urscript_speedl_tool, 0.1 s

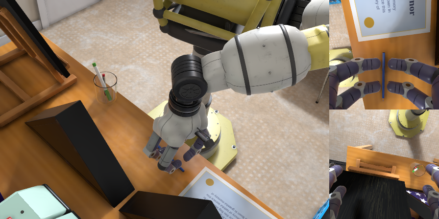R -286 609 1077, 0 100 0, 87 0 -50, 202, tips 29 -117 235, 29 116 235, -29 116 235, -29 -116 235. L 105 938 632, 0 100 0, -75 1 -66, 14, tips 29 20 210, 29 -20 210, -29 -20 210, -29 19 210. Camera 977, 6 75 66, 100 -8 0

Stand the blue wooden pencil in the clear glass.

speedl(in_tool([0.000, 0.000, 0.000, 0.00, 0.00, 0.00]), a=5) # right
rq_move(0) # right
set_thumb([0.000, 0.000, 0.000]) # right
set_index([0.000, 0.000, 0.000]) # right
set_middle([0.000, 0.000, 0.000]) # right
set_ring([0.000, 0.000, 0.000]) # right
speedl(in_tool([0.000, 0.000, 0.000, 0.00, 0.00, 0.00]), a=5) # left
rq_move(238) # left
set_thumb([0.000, 0.000, 0.000]) # left
set_index([0.000, 0.000, 0.000]) # left
set_middle([0.000, 0.000, 0.000]) # left
set_ring([0.000, 0.000, 0.000]) # left
